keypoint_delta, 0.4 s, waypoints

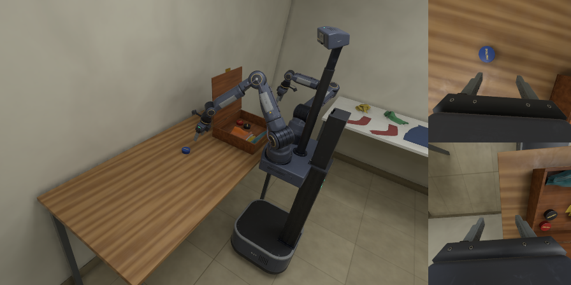R 603 804 1907, -12 99 8, -56 0 -83, 69. L -3 883 1397, -24 96 13, 46 0 89, 75. Base. Camera 1006, 6 55 83, 99 -11 0

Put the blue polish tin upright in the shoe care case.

L436549483497501497507501492 B500500500
